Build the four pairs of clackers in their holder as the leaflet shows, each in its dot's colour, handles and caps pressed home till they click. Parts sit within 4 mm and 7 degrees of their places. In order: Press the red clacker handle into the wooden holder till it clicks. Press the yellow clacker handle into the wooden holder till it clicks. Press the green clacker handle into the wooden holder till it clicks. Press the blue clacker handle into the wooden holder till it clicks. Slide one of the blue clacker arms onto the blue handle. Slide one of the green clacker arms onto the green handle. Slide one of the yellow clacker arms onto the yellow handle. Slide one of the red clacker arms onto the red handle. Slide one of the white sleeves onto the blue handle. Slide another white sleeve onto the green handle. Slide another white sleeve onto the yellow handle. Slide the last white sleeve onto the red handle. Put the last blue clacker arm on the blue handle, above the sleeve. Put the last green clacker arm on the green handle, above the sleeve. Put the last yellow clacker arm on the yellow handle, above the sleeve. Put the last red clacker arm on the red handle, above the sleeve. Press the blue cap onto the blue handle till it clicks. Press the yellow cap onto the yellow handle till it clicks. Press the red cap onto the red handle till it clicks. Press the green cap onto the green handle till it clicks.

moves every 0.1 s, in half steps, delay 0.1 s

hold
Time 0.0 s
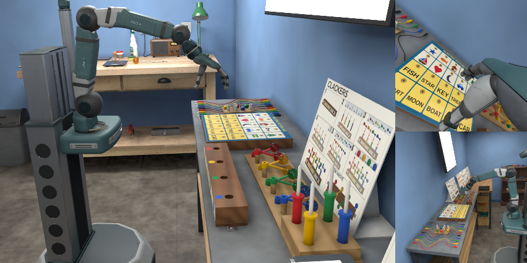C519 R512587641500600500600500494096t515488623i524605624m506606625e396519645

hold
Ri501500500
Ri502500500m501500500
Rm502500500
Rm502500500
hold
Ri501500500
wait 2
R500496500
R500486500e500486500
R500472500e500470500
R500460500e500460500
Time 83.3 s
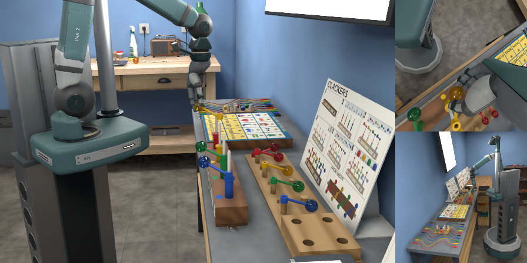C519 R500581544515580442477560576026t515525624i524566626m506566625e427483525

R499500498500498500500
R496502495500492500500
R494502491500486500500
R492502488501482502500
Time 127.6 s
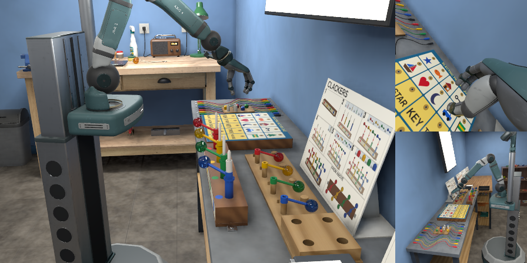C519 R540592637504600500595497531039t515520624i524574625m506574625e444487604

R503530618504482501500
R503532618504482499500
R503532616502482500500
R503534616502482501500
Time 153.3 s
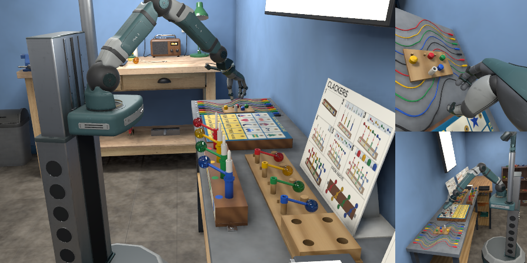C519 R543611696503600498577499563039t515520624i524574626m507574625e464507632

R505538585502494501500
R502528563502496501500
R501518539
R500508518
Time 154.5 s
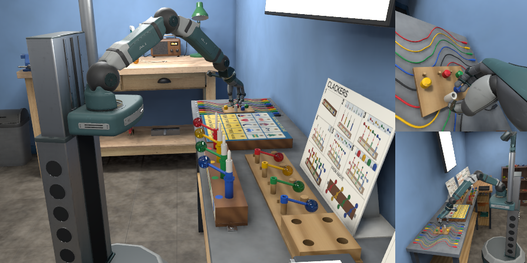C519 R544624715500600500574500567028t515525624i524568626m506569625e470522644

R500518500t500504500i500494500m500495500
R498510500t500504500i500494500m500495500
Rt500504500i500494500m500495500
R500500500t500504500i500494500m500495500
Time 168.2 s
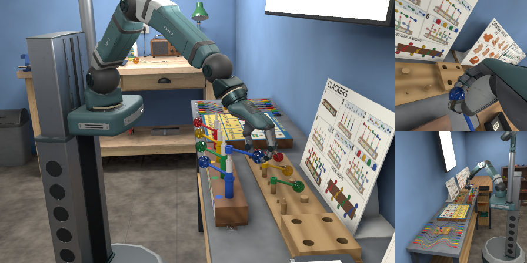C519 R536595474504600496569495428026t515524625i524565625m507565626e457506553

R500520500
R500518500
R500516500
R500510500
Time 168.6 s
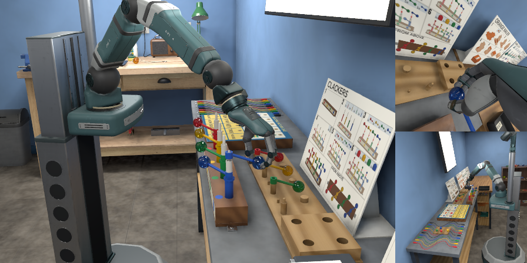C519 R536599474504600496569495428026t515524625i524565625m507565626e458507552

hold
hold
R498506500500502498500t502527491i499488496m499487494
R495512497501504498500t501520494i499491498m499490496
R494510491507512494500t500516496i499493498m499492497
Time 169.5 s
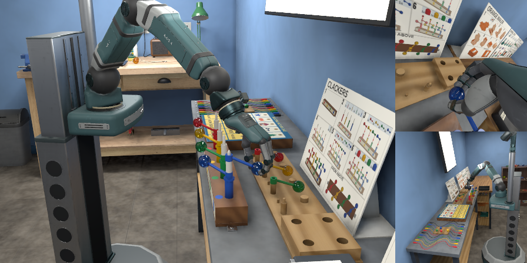C519 R535601472512599502557495418027t515524624i524567626m506566626e457509549

R486502475518538479500t499507499i499496499m500495498
R490502482513526485500t499506499
R493502489508516492500m500496499
R495500495i500497499
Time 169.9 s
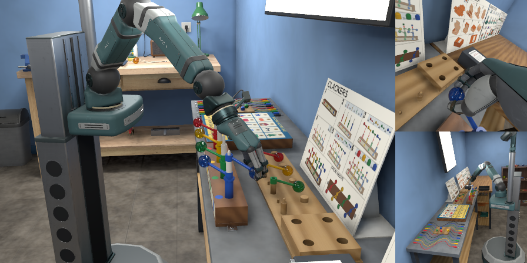C519 R533602467527596509533500406028t515523625i524566625m506566625e456510547

R497500497
hold
hold
hold
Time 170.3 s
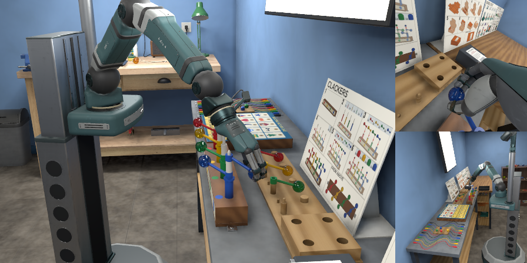C519 R532602466529595510530501405028t515523625i524566625m506566625e456510547

Rt499505499i499498499m500498499
Rt500502500i500499500m500499500
Rt500499500i500501500m500501500
Rt500497500i500503500m500503500
Rt500495500i500505500m500505500
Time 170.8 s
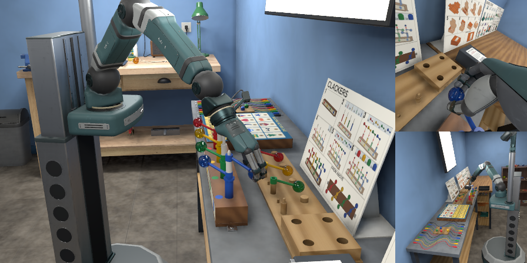C519 R532602466529595510530501405030t516521625i524567625m506566625e456510547

Rt500484499i500517500m500519500
Rt500486499i500517500m500518500
Rt500490500
Rt500497500
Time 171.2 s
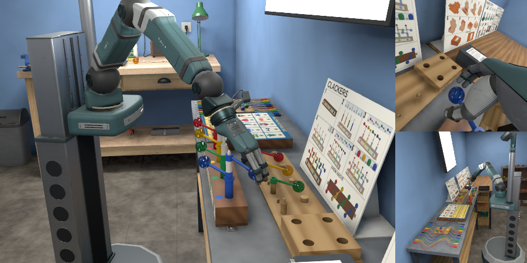C519 R532602466529595510530501405061t515508624i524583625m506584626e456510547

hold
R500498500
R496488499500502500500
R494476499
R496472501500500500500
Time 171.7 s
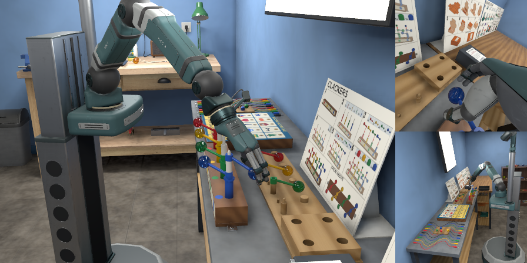C519 R532601466529595510530501404065t515507624i524586625m506586625e456510547

R503478505499496504500
R524492515498486509500
R546508528499478513500
R564528547500472516500
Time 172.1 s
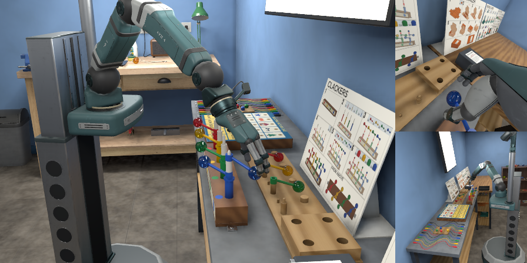C519 R534597467526596510534501406065t515507624i524586625m506586625e456508548

R575540558502468518500
R579542566504470518500
R578542570504472516500
R577542574506472515500
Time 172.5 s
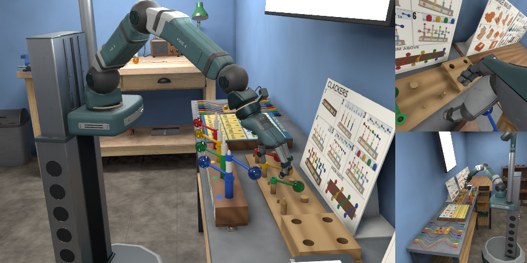C519 R548604479511598516553508415065t515507624i524586625m506586625e465516549

R577542574506474515500
R572540570508478515500
R562534562507482513500
R545524545504486509500
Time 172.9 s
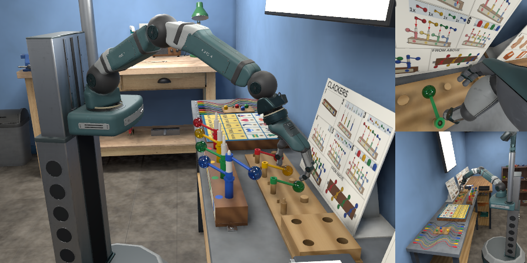C519 R563613494496598521566519428065t515507624i524586625m506586625e476527551

R529516528501492504500
R514508515500496502500
R505502505
hold
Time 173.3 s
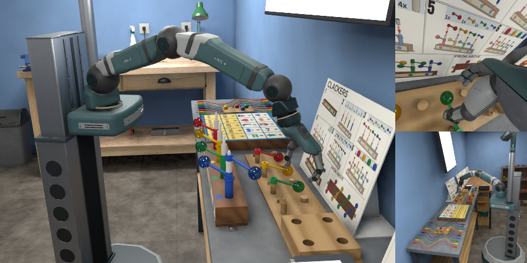C519 R569617501489597522571523433065t515507624i524586625m506586625e481534552

hold
R500506502t500506500i500495500m500495500
R500516502
R500528500i500495500m500495500
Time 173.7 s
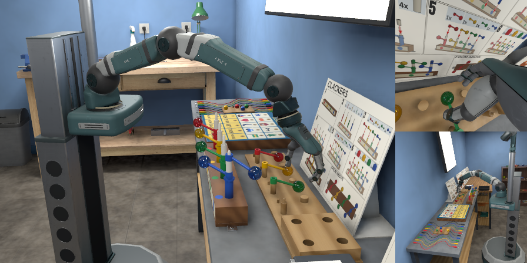C519 R570617501489597522571523433063t515507624i524585625m506586625e481534552

R500538500t500505500i500495500m500495500
R499542502i500495500m500495500
R499540502t500504500i500495500m500495500
R499530502t499504500i500495500m500495500
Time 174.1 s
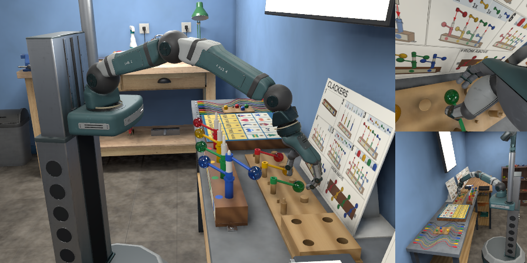C519 R570625501489597523571524433050t516514624i524578625m506579625e483537552

R499522502t499504500i500495500m500495500
Rt500504500i500495500m500495500
Rt500504500i500495500m500495500
Rt500504500i500495500m500495500
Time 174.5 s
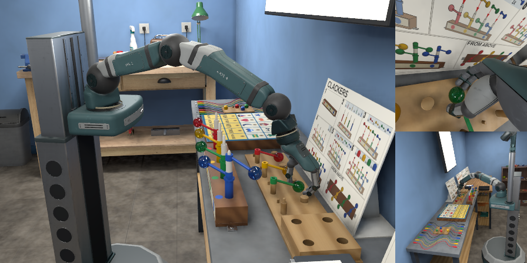C519 R569629502489597523571523433039t515518624i524572625m506573625e483539551

Rt500504500i500495500m500495500
Rt500505500i500495500m500495500
Rt500505500i500495500m500495500
Rt500505499i499498499m500498499
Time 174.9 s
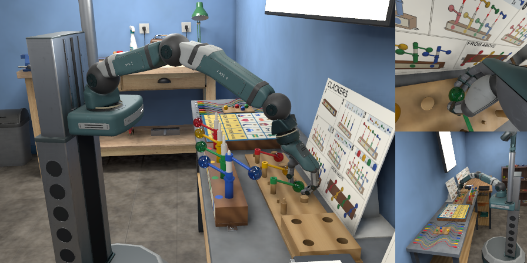C519 R569629502489597523571523433030t515522625i524567626m506567626e483539551

Rt501516496i498493498m500493497
Rt502526492i498489496m500489495
Rt503529491i498486496m500487495
R500490500i498485495m499486494
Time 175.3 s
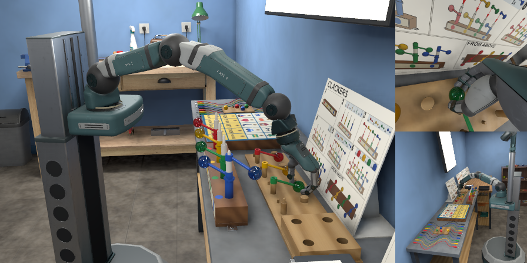C519 R569629502489597523571523433027t515525624i524566625m506566625e483539551

R498476500m499485494
R494458501
R488444501
R469430499501502504500
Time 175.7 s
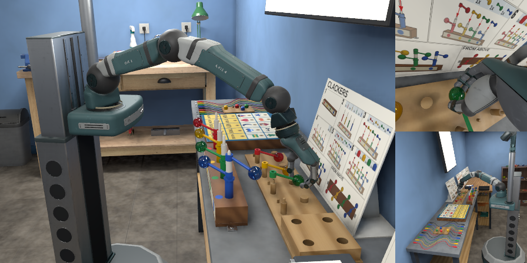C519 R569623502489597522571523433026t515524624i524565625m506565625e482536552

R448422498503502505500t503529490i498486496m500487495
R436418497503504505500
R430422498503506505500
R426426499503508503500
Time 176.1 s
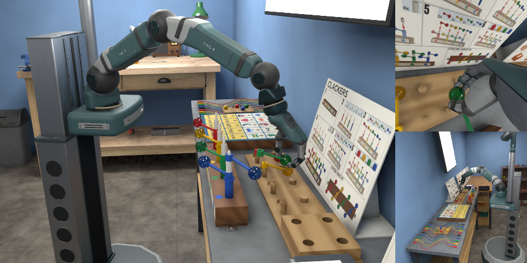C519 R557607501487596524568526432026t515525624i524566625m506566625e475522554

R421430498500510500500
R422440500499514494500
R426454501498520490500
R443474503500518490500
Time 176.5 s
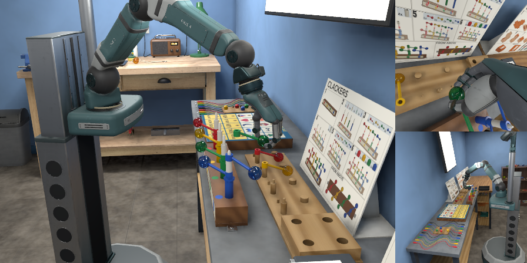C519 R542593502492597524562524426026t515525624i524566625m506566625e462506559

R461490501500514492500
R482500500499508496500
R494500499
hold
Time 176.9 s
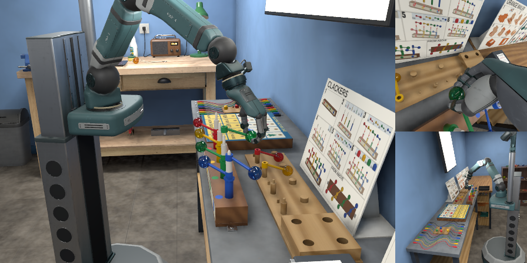C519 R535591502500597524557520420026t515525624i524566625m506566625e454499563

hold
R498506499
R498512499498498499500
R498514500
R500512500
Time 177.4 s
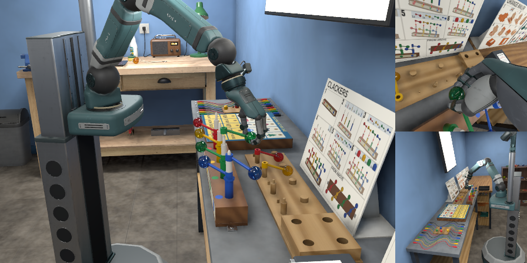C519 R535592502500597523557519420026t515525624i524566625m506566625e454499562

R500514500
R500516500
R500518500
R500518500
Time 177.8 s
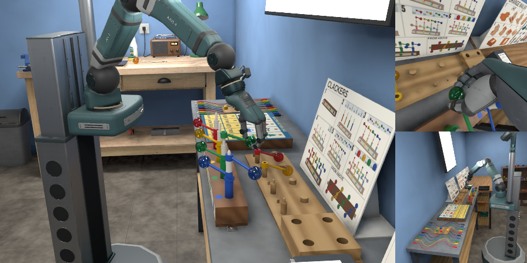C519 R535595502500597523557519420026t516525624i524566625m506566625e455499562

R500518500
R500516500
R500510500
hold
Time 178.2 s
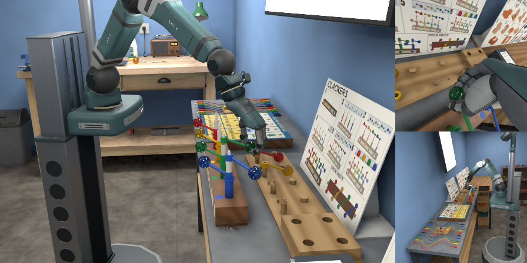C519 R535599502500597523557519420026t516525624i524566625m506566625e456501561

hold
Rt501528491m499486494
R498500500t501525492i498487496m499487495
R496506499500502498500t500518495i499490497m499490496
R495512495501508498500t500514496i499492498m500492497
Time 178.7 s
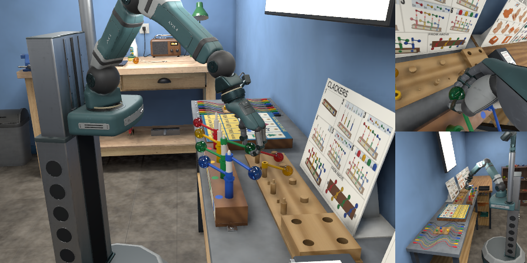C519 R535600502500597523557519420026t515525624i524566625m506566625e456501561

R491512490507520496500t500511498i499494499m500494498
R490506482513532493500t499509498i499495499m500495498
R486504475516542490500t499507499i499495499m500496499
R483504471516546490500t498506499i499495499
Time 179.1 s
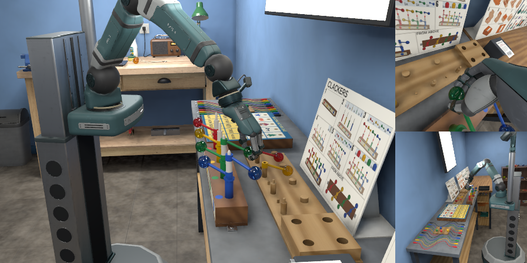C519 R533602499509595529543522413027t516524624i524567626m506566625e456501559

R486502475514538491500i499496499
R490500484509526494500t498506499m500497499
R494500493t498506499
R498502499502504500500
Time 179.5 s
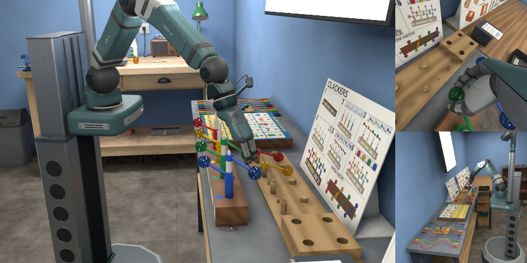C519 R531602495521592533522528407028t516523625i524566626m506566625e455502557

Rt498506499m500498500
hold
Rt498505499
Rt499504499i500498499m500499499
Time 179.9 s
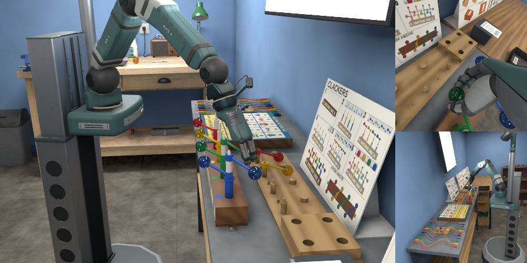C519 R531602495522592533521529407028t515523625i524566626m506566626e455502557

Rt500501500i500499500m500499500
Rt500499500i500501500m500501500
Rt500497500i500503500m500503500
Rt500495500i500505500m500505500
Rt500485500i499518500m500518500
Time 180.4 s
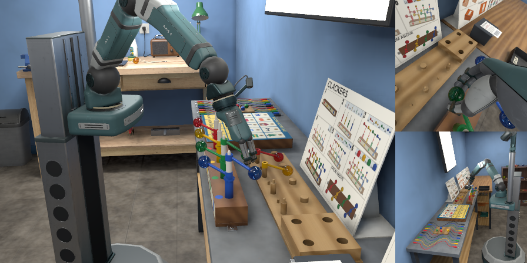C519 R531602495522592533522529407031t515521625i524568626m506567626e455502557

Ri500518500m500518500
hold
Rt500497499i500505499
hold
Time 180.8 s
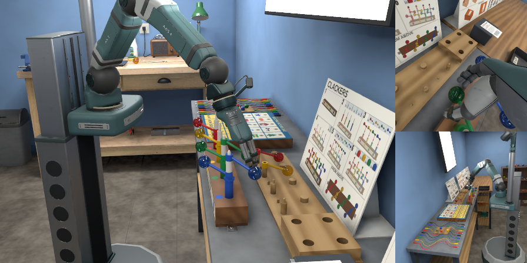C519 R531602495522592533522529407063t515507625i524586626m506585626e455502557

R500498498
R497488497
R494478493
R498472492
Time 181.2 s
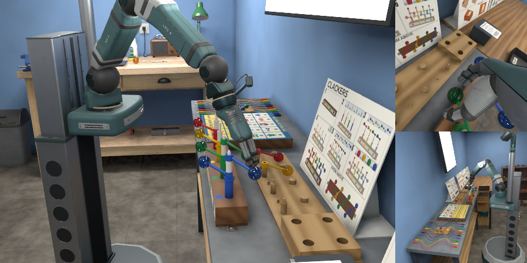C519 R531600494522592533521529407064t515507624i524587625m506587625e455502557

R505478497498496500500
R523492511497486503500
R544508529495476505500
R562526547493466506500
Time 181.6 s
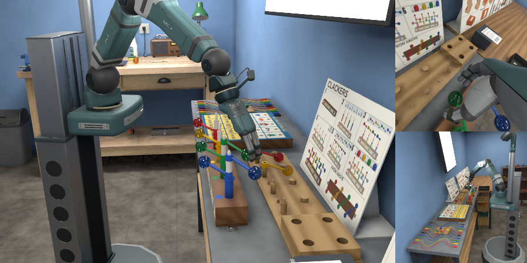C519 R533597495518593533527527408064t515507624i524587625m506587625e455501558

R576536560491462506500
R578540570493462506500
R579540574493464504500
R577540576495468503500
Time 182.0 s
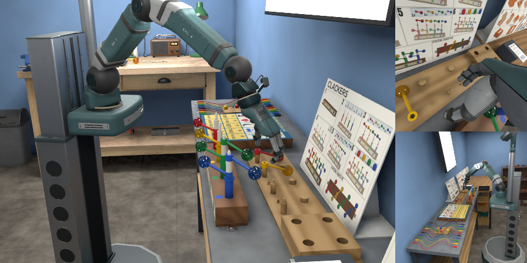C519 R548605508505595531550525417065t515507624i524587625m506587625e464507559

R574540577497470505500
R566540571497474505500
R558536564499478502500
R544526547498484500500
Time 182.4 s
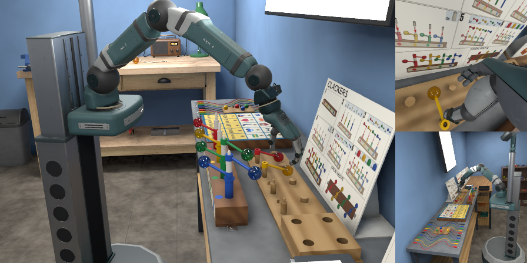C519 R563613522495596529566525429065t515507624i524587625m506587625e474514563

R528518531498490500500
R512508516
R503502505
hold
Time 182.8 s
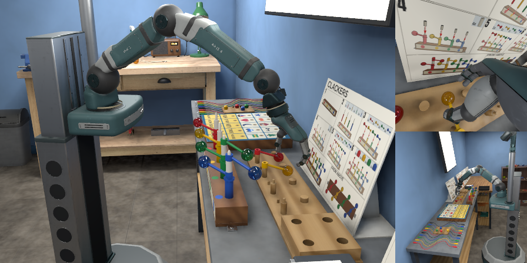C519 R568617528493596528570525433065t515507624i524587625m506587625e478518564

hold
R500508500t500507500i500494500m501495500
R500516500
R500528500i500494500m500495500
R500538502t500505500i500495500m500495500
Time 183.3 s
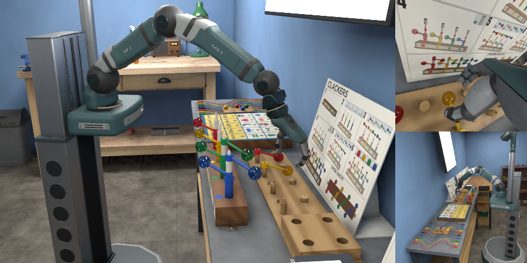C519 R568618528493596528570525433056t515512624i524583625m507583625e479519564

R500542502i500495500m500495500
R500540502500500500500t500504500i500495500m500495499
R499532502t500503500i500495500m500495499
R499520504t500504500i500496500m500495500
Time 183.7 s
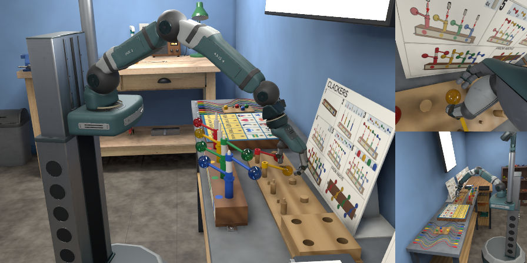C519 R568627528493596528570525433046t515516624i524577625m507577625e481523563

R499510502i500496500
Rt500503500i500496500m500496500
Rt500503500i500496500m500495500
Rt500504500i500496500m500495500
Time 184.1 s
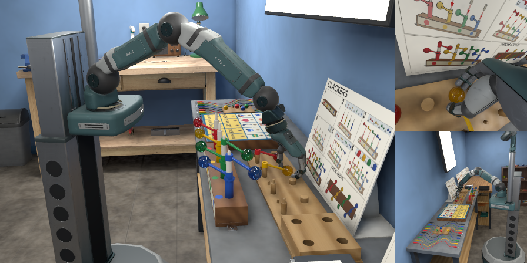C519 R568629529493596528570525433037t516520624i524572625m506572625e482524563

Ri500496500m500496500
Rt500504500i500496500m500495500
Rt500499500i500496500m500499500
Rt500505499i500499499m500498499
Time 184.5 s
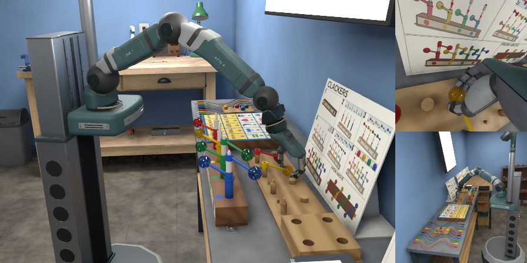C519 R568629529493596528570525433030t516522624i524567625m506568625e482524563

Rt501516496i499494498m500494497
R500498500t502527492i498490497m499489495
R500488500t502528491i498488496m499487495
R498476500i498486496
